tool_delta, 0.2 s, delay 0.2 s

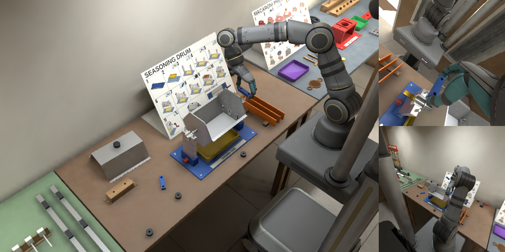R 205 898 1046, 0 100 0, 61 0 -79, 53, tips 13 6 104, 20 71 105, 6 71 105. Base. Camera 1116, -1 72 69, 100 1 0

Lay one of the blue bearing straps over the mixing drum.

R499472517500500487485t501521498i499489499m500490498 B500500500
